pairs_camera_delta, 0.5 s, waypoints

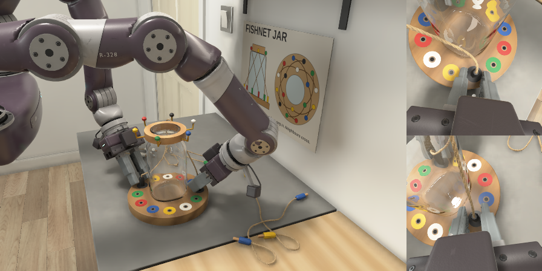R -13 114 809, -58 51 63, 52 -36 77, 23. L -162 105 834, 45 89 -5, -68 30 -67, 23. Base. Camera 487, 0 -91 -42

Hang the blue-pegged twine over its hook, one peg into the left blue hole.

R: position x=+8 y=-3 z=-7 rotation rx=+0.2 ry=+0.1 rz=+0.3 grip=+1 | L: position x=-8 y=-8 z=+3 rotation rx=+0.4 ry=-0.2 rz=+0.0 grip=+1 | base forward=+0 left=+0 turn_left=+0.0
